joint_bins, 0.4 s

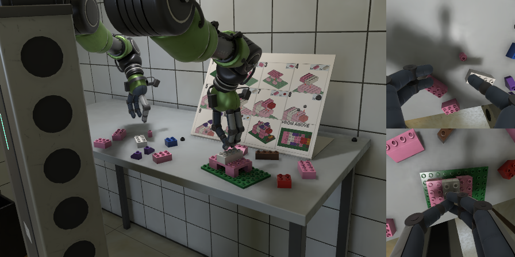R joints -24 -18 95 34 -67 101, 305 -76 816, 0 -10 -99, 2 -99 10, 0, tips 0 -3 143, 12 2 146, -12 1 146. L joints 42 -12 87 26 -106 41, 277 338 803, 0 0 -100, -13 -99 0, 53, tips 0 36 133, 12 -35 134, -12 -34 134. Torso joints 786. Base. Camera -265 -711 1138, 56 77 -31, 80 -60 -6

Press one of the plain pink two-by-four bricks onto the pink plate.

128 128 128 128 128 128 0 128 131 126 128 126 126 128 127 126 128 128 128 128 128 128 107 128 128 128 128 128 128 128 128 128 128 128 128 128
